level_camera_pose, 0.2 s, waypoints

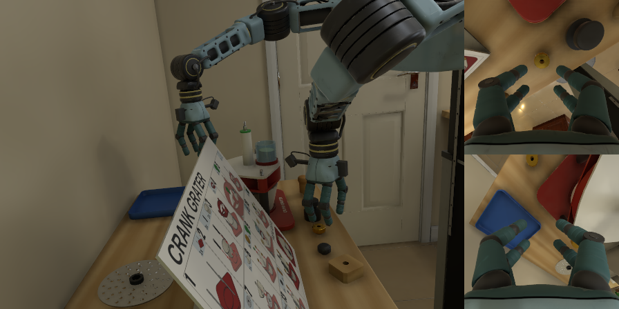R -118 244 944, 0 100 0, 73 -1 -69, 42, tips 19 -29 131, 19 29 131, -19 28 131, -19 -28 131. L 172 359 726, 1 100 -1, 62 0 78, 42, tips 18 29 131, 19 -29 131, -19 -29 131, -19 29 131. Base. Camera 414, -3 27 96, 99 10 0
R471561486500600500573499431042t500500500i500500500m500500500r500500500 L543590431501600499562500578042t500500500i500500500m500500500r500500500 B500500500

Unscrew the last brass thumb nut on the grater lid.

R471557480500600500534499406042r500499500
